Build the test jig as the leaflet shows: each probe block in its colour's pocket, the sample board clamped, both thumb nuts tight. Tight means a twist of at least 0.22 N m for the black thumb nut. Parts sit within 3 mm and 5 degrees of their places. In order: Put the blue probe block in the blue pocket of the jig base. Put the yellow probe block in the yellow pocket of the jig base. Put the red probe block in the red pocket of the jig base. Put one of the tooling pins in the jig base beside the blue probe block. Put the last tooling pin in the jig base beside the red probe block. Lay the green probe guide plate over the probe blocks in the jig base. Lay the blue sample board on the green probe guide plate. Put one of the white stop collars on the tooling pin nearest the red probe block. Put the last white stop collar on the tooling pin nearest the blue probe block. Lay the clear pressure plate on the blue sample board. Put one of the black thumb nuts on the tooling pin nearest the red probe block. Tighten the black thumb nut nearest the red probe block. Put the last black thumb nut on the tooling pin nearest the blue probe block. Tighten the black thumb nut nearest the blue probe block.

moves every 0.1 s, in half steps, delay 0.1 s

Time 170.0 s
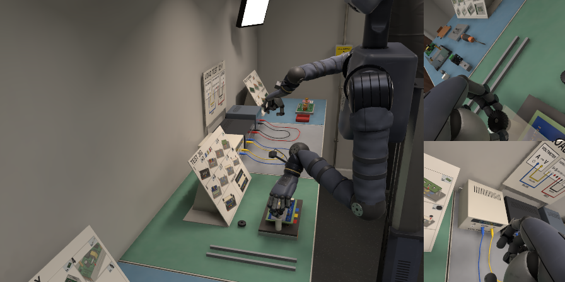C521 R565627652500600500431500572023t516520606i516574607m506543574r490540566l479539559e653574674 L552679534500600500568500573025t515473624i524433625m506433625r490460564l479461558e607645483

L500500500502574500500m500506498r500500497
L500500498502596500500r500500497l500500498e455478382
L500500498502608500500r500500497l500500498
L500500500500612500500t500490498i500505499m501507498r500500497l500499498e425448372
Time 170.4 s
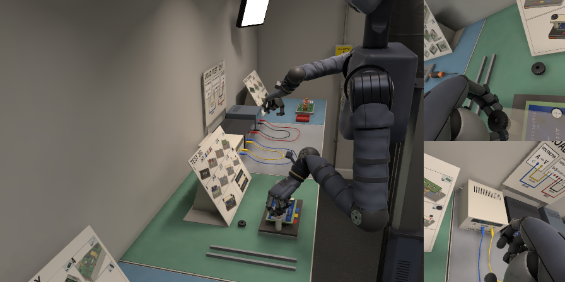C521 R565627652500600500431500572023t516520606i516574607m506543574r490540566l479539559e653574674 L552679534500600500599500514025t516473624i523433625m506433625r490460560l479461555e598641459

L500500500500614500500t499488497i500506499l500499498
L502500500502614500500t499486496i499507498m500508497r500499497l500499498
L502500500502614498500l500499498
L502500498500614498500e388406436
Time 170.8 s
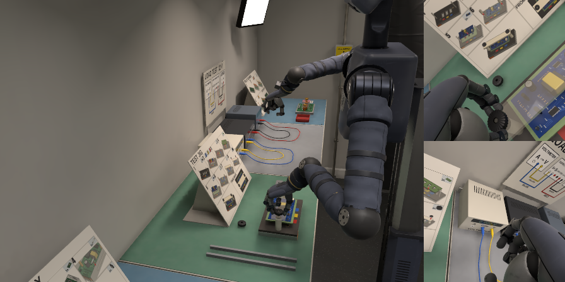C521 R565627652500600500431500572023t516520606i516574607m506543574r490540566l479539559e653574674 L552679534499600500582500443024t514472624i524434625m506433626r490459558l478459552e584630442

L500500498500610498500r500499499l500499499
L500500498502602498500
L500500498502594498500
L500500498500588498500t502487497r499499499
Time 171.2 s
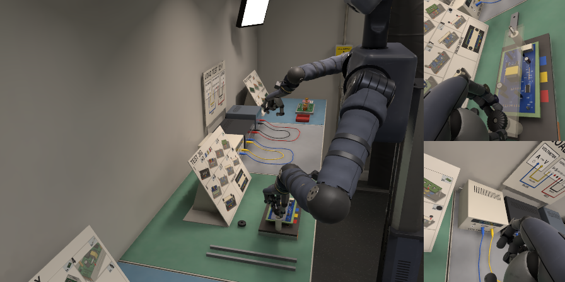C521 R564627652500600500431500572023t516520606i516574607m506543574r490540566l479539559e653574674 L552679534499600500517500402024t514472624i523434625m506433625r490458556l478458551e561611433

L500500500500582498500
L500500500500582498500
L498500498500586498500
L498500498500590498500
